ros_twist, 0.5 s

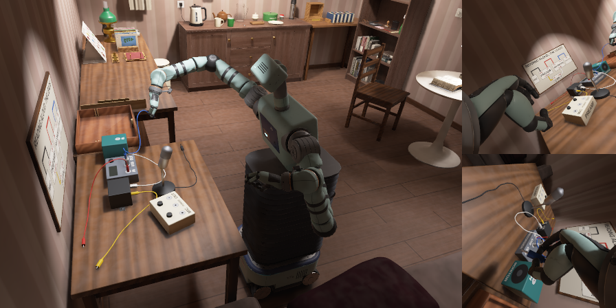R 634 -346 210, 39 -9 -92, 15 99 -4, 2, tips 15 28 90, 16 47 91, 5 38 53. L 379 381 264, 47 -46 -76, -79 17 -59, 15, tips 14 -20 91, 14 -59 92, 5 -37 62. Base. Camera 772 1215 998, -29 -78 -55, -94 33 4

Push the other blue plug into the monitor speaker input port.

right_twist: {linear: {x: 0.116, y: -0.038, z: 0.070}, angular: {x: -0.07, y: -0.69, z: 0.01}}
right_gripper: {position: 0.000}
right_thumb: {thumb_x: 0.002, thumb_y: 0.014, thumb_z: -0.010}
right_index: {index_x: 0.002, index_y: -0.012, index_z: -0.010}
right_middle: {middle_x: 0.000, middle_y: 0.000, middle_z: 0.000}
left_twist: {linear: {x: 0.000, y: 0.000, z: 0.000}, angular: {x: 0.00, y: 0.00, z: 0.00}}
left_gripper: {position: 0.015}
left_thumb: {thumb_x: 0.000, thumb_y: 0.000, thumb_z: 0.000}
left_index: {index_x: 0.000, index_y: 0.000, index_z: 0.000}
left_middle: {middle_x: 0.000, middle_y: 0.000, middle_z: 0.000}
cmd_vel: {linear: {x: 0.000, y: 0.000}, angular: {z: 0.000}}
